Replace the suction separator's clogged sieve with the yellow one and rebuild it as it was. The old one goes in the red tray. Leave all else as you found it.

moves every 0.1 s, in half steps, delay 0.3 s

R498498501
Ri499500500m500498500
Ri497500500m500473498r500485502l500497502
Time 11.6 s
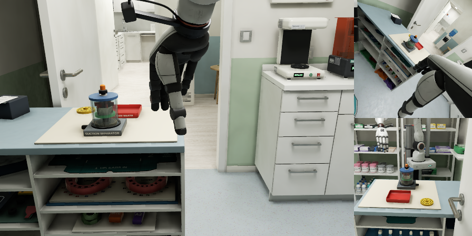C519 R495550408501600500470500595136t521485675i530648677m506649678r482650673l460647646e426471321

R499500498i494500500m501437479r501441491l502469509
Ri493500499m502424446r502417458l509424494
Rm503446440r503431425l510415454
Rm502479458r502470436l506447436
Rl501486452
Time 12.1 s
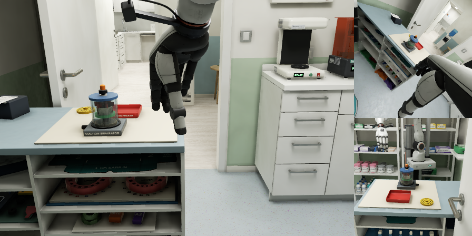C519 R495550408501600500470500595126t521485675i527648677m506615673r482625674l461637651e426471321

Rm500499491r501500492l500500482
Ri500501500m500500494r501500497l501502492
R486496508500502500500t500506501i500496500
R467490517500504500500t500511501i500490500
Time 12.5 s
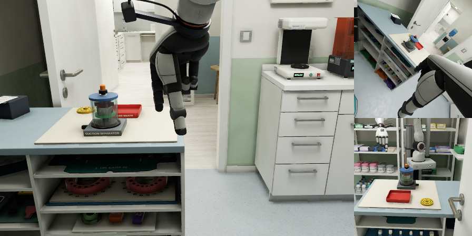C519 R495550408501600500470500595097t521484675i522643678m509562612r485557597l469553593e426471321

R444482530500506500500t500513501i500488500
R422476542500508500500t500513500i500489500
R408472552500510500500t500512500i500488500
R405472553500512500500t500512500i500489500
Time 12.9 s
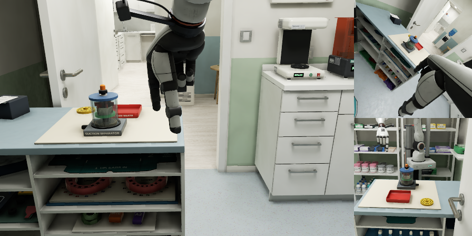C519 R492549410500600500471500596088t522491676i522637678m509562606r486557594l470555585e424471320

R405472553502512499500t500513500i500489500
R405470553502512499500t500512500i500488494
R405472553502512501500t500510499i499488489
R406474552502510501500t500509493i501489481
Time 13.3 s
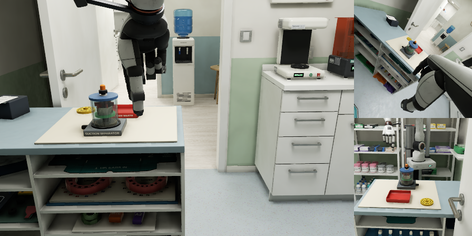C519 R474544420500600499478501598064t522507677i522622678m509562606r486557594l470555585e417471315

R406472552502510501500t500510485i502490484
R408472552502510501500t500507486i502490491
R421476544502510501500i501490498
R435482536502508501500t501506492i501489500
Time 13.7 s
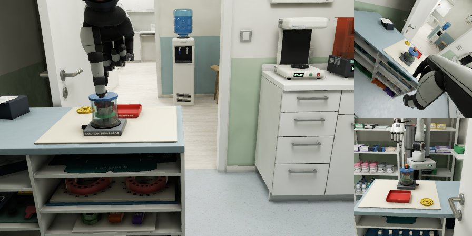C519 R454538432501600499487501599041t522522675i522605666m509562606r486557594l470555585e414471310

R452486528502506501500t502511494i501494500
R471490516t502511495i500496499
R484494509t501508498i500498499
hold
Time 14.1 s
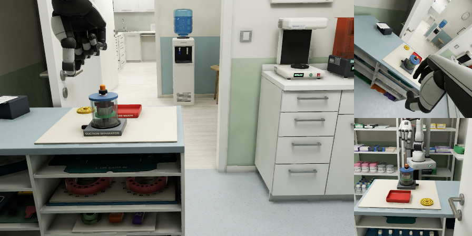C519 R436533442500600499495501600026t522530659i524592657m509562606r486557594l470555585e416471311

hold
Rt500502500i500499500
hold
Rt500502500
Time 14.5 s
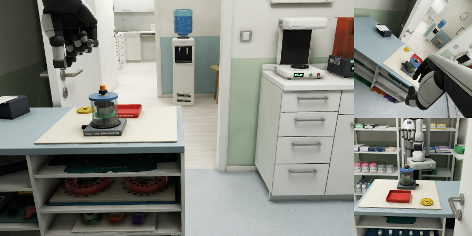C519 R432532445500600500496500600013t524542655i525589656m509562606r486557594l470555585e417471312

Rt501501499i501497499l500500499
R501498498t501506498i501492497m500500496r500501497l500500497
Rt500501499i500498499m500500499r500500499l500500499
Rt500506498i500496498m500500498r500500497l501500498
Rt500498502i499504502m500500503r500500502l500500501
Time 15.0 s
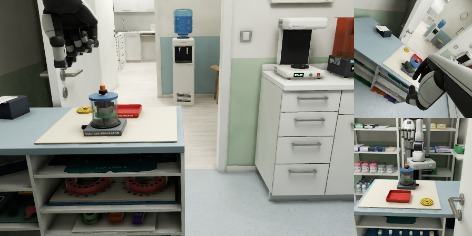C519 R432532445500600500496500600010t524544654i525588657m509562606r486557594l470555585e416471311

Rt500498502m500500502
Rl500500502 B501500500
B507497500
B517493500
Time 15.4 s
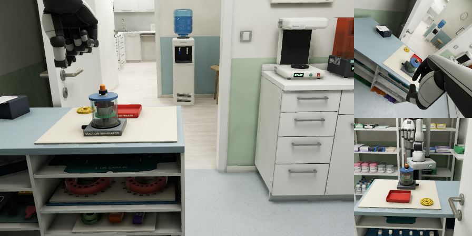C519 R432532445500600500496500600003t524549653i526584655m509562603r486557592l470555583e416471311

B529488500
B540484500
B548481500
B554479500
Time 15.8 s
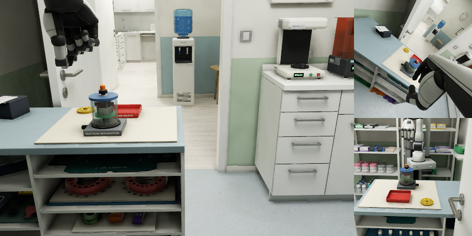C519 R432532448500600501496499600008t524546655i525587657m509562605r486557594l470555585e417471315

B557477500
R500498500 B559476500
B557477500
B552479500
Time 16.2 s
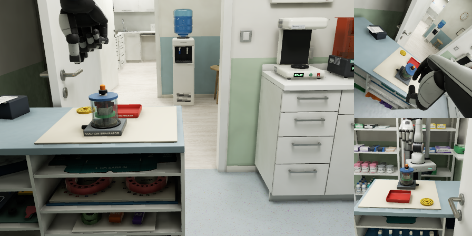C519 R433532469500600500496500600008t524546655i525587657m509562605r486557594l470555585e418471336

B548481501
B540485501
B528489500
B517493500
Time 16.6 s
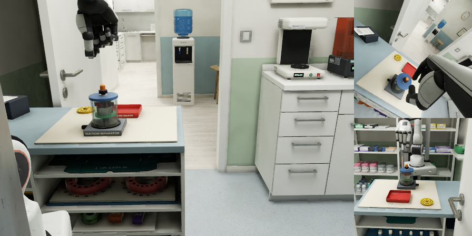C519 R435532497500600500496500600008t524546655i525588657m509562605r486557594l470555585e420471363

B507497500
hold
hold
hold
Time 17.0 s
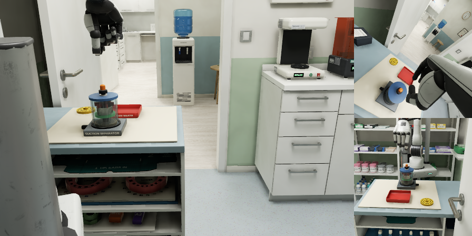C519 R436532511500600500496500600008t524546655i525588657m509562605r486557594l470555585e421471378

hold
hold
hold
R499500498
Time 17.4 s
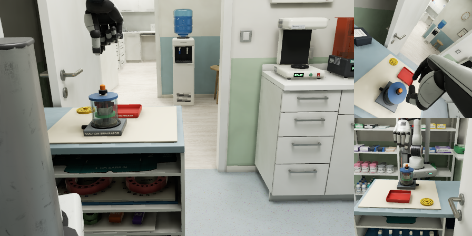C519 R436532511500600500496500600008t524546655i525588657m509562605r486557594l470555585e421471378

R499510498e500512500
R500528500e500530500
R500542500e500542500
R500546500e500544500
R501542498e500542500
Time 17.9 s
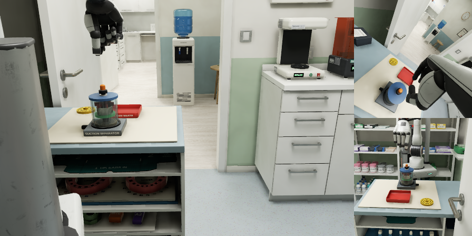C519 R436533511500600500496500600008t524546655i525588657m509562605r486557594l470555585e421472378

R501534498e500540500
R500518500e500526500
hold
hold
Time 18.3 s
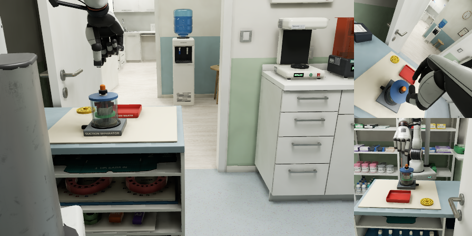C519 R436543511500600500496500600008t524546655i525588657m509562605r486557594l470555585e421481378

hold
hold
R501514498504500501500
R503528495508500500500
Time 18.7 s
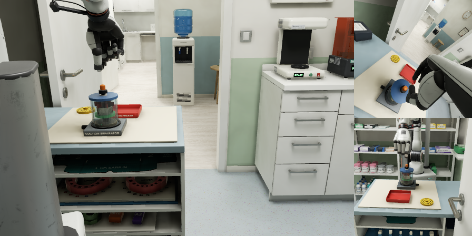C519 R436545511500600500496500600008t524546655i525588657m509562605r486557594l470555585e421484378

R505534495510500499500
R503530495509502502500
R503524497506502500500
R501516498506500500500
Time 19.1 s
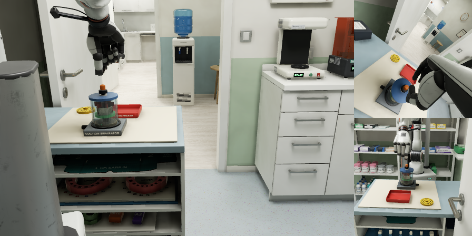C519 R436549511500600504496496600008t524546655i525588657m509562605r486557594l470555585e420484376

R501508498
hold
hold
hold
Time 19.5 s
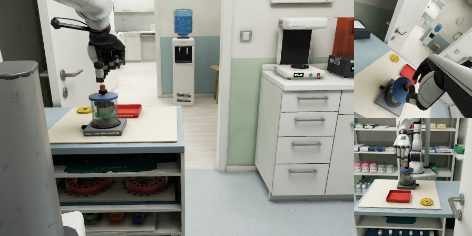C519 R437554511499600509496491600008t524546655i525588657m509562605r486557594l470555585e419485373

hold
hold
R500500500
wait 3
R500500500
R500504500
R500506500
R499508498
R499508498
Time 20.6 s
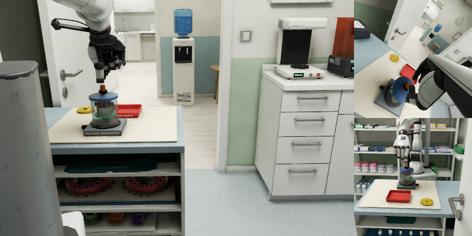C519 R437554511499600509496491599008t524546655i525588657m509562605r486557594l470555585e419485373

R500510500
R500510500
R499510498
R499510498
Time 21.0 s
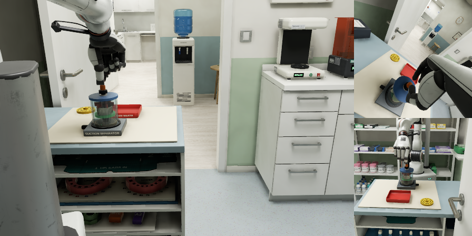C519 R437556511499600509496491600008t524546655i525588657m509562605r486557594l470555585e419485373

R500508500
R502508499
R502510499
R499510498
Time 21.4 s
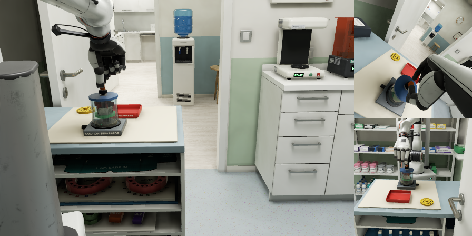C519 R437558511499600509496491600008t524546655i525588657m509562605r486557594l470555585e419485374

R499510498
R499508498
R500508500
R500508500
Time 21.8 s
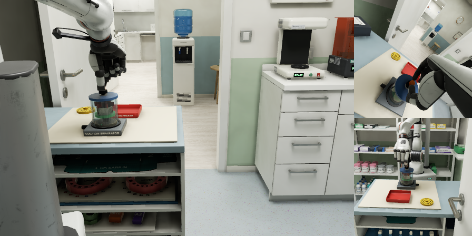C519 R437561511499600509496491600008t524546655i525588657m509562605r486557594l470555585e420485374

R500498500
hold
hold
hold
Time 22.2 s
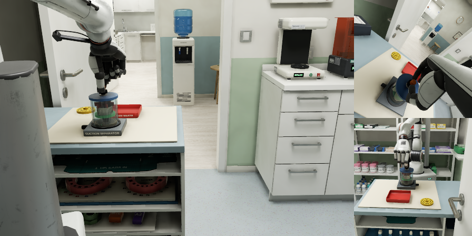C519 R437562511499600509496491599008t524546654i525588657m509562605r486557594l470555585e420484374

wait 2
Rt500505500i500496500
R501496498t500507500i501495500
Ri501495500
R500496500t500500499i500499499
Rt501505496i501493496m500500498r499500498l501500498
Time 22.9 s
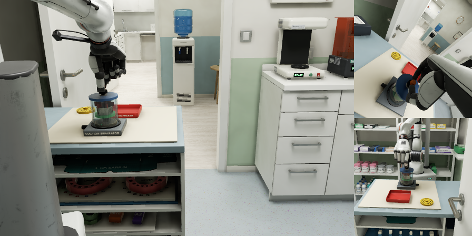C519 R437562511499600509496491600007t524546655i525587657m509562605r486557594l470555585e420485374

Rt502511494i502488493m500499495r500500496l501500496
Rt502516492i503484492r500500496
Rm500500495r500500496l501501496
Rt502516493m500500495r500500496l501501496
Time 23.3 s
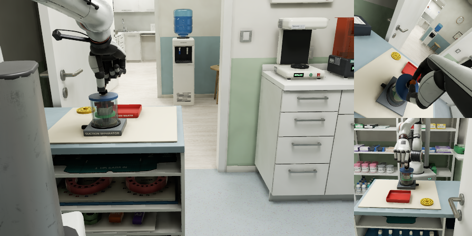C519 R437561511499600509496491600003t524549655i525584657m509562605r486557594l470555584e420485374

Rr500500496
Rm500500496r500501496l500501497
Rm500500496r499501496l500501497
hold
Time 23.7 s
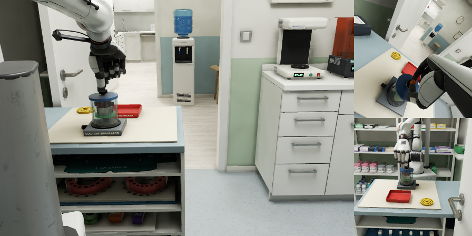C519 R437562511499600509496491600001t524550654i526583656m509561598r486557588l470556579e420485374

Rm500501496r500501496l500501497
hold
R500494500
Rm500502498r499502498l500501499
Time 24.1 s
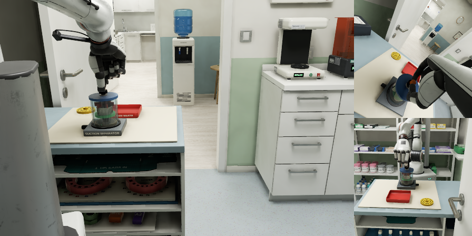C519 R437562511499600509496491600001t524550654i526583656m509561593r486558584l470558575e420485374

hold
hold
R499492498
R499488498
R500486500
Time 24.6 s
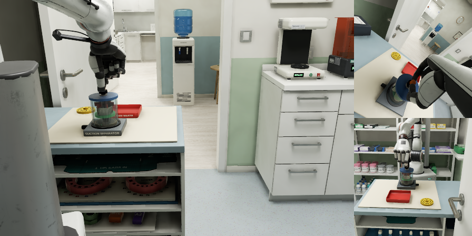C519 R437561511499600509496491600002t524550655i526583656m509564589r486560580l469559572e420485374

R500484500
hold
hold
hold
hold
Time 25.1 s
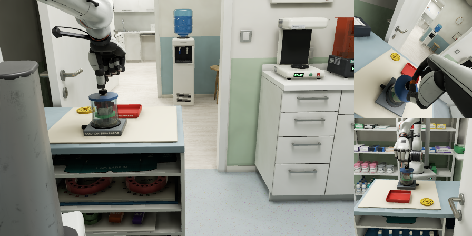C519 R437559511499600510496490599002t524550654i526583657m509564589r486560580l469559572e419485374

hold
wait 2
R501502498
hold
hold
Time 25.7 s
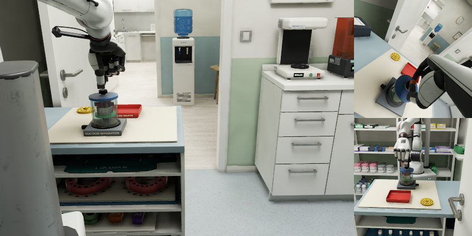C519 R437559511499600509496491599002t524550654i526583657m509564589r486560580l469559572e420485374

hold
R500478500
R498458501t502513494i502487494r500501499
R494452500i502488494
R485464498498500499500t502512494i502489494
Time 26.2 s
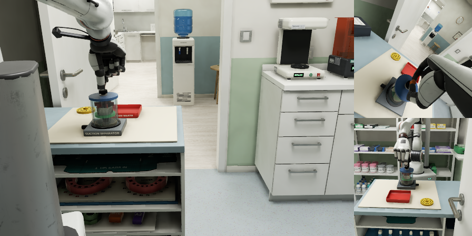C519 R437560511499600509496491599002t524550654i526583657m509564589r486560580l469559572e419485374

R468488496
R451516495496500499500t502511495
R431540492496500499500i502489495
R419554491496500499500
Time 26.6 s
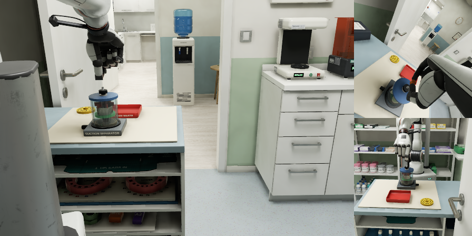C519 R435551511500600509496491600002t524550654i525583657m509564589r486561579l469559572e419485373

R410558489494500500500
R411558491494500502500
R412560491494498502500
R421562490i502490495
